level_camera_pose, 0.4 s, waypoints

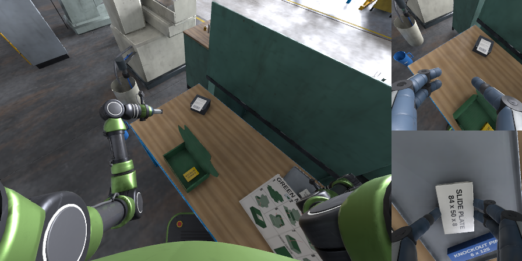R 625 958 150, 5 100 2, 91 -5 41, 51, tips 0 -34 144, 12 34 146, -12 34 146. L -218 640 515, 12 76 63, 99 -7 -11, 51, tips 0 35 145, 12 -34 147, -12 -34 146. Base. Head 0 58. Camera 1804, 0 85 53, 100 0 0
R656739287505600502591495541051t500500500i500500500m500500500 L446660379512576563599493489051t500500500i500500500m500500500 B500500500 E500500

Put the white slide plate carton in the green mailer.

R652721294529595515576468557036t500515497i500487498m500487498 L445660379512576563599493489051
